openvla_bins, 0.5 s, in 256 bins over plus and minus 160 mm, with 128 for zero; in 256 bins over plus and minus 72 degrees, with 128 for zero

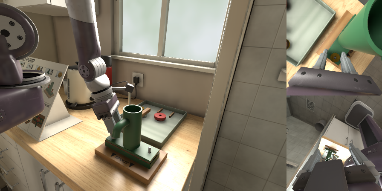R -213 56 -36, 20 73 65, -97 22 5, 94. L -90 121 525, 28 91 30, -10 34 -93, 43. Base. Camera 375, 6 -94 -35

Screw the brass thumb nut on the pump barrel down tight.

128 128 128 128 128 128 255 128 129 128 125 173 144 60 128 128 128
